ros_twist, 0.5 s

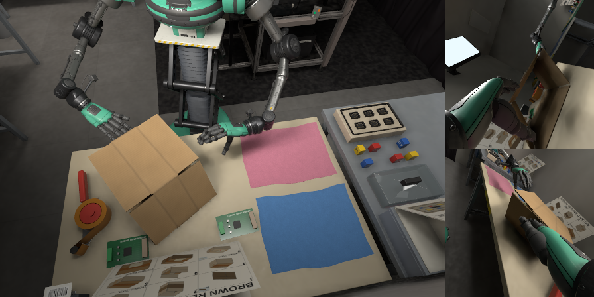R 462 -211 893, 8 19 -98, 33 92 20, 29, tips 56 104 74, 27 143 97, 4 153 101, -18 144 97, -39 120 89. L 493 190 927, 60 -53 -61, -3 74 -67, 96, tips 15 12 123, 21 -106 124, 4 -107 125, -13 -107 122, -28 -104 103. Base. Camera 958 301 1711, -50 -8 -86, -16 99 0

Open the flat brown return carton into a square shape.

right_twist: {linear: {x: 0.025, y: -0.001, z: 0.000}, angular: {x: 0.00, y: 0.00, z: 0.11}}
right_gripper: {position: 0.030}
right_thumb: {thumb_x: 0.000, thumb_y: 0.000, thumb_z: 0.000}
right_index: {index_x: 0.000, index_y: 0.000, index_z: 0.000}
right_middle: {middle_x: 0.000, middle_y: 0.000, middle_z: 0.000}
right_ring: {ring_x: 0.000, ring_y: 0.000, ring_z: 0.000}
right_little: {little_x: 0.000, little_y: 0.000, little_z: 0.000}
left_twist: {linear: {x: 0.000, y: 0.000, z: 0.000}, angular: {x: 0.00, y: 0.00, z: 0.00}}
left_gripper: {position: 0.096}
left_thumb: {thumb_x: 0.000, thumb_y: 0.000, thumb_z: 0.000}
left_index: {index_x: 0.000, index_y: 0.000, index_z: 0.000}
left_middle: {middle_x: 0.000, middle_y: 0.000, middle_z: 0.000}
left_ring: {ring_x: 0.000, ring_y: 0.000, ring_z: 0.000}
left_little: {little_x: 0.000, little_y: 0.000, little_z: 0.000}
cmd_vel: {linear: {x: -0.002, y: 0.054}, angular: {z: -0.115}}
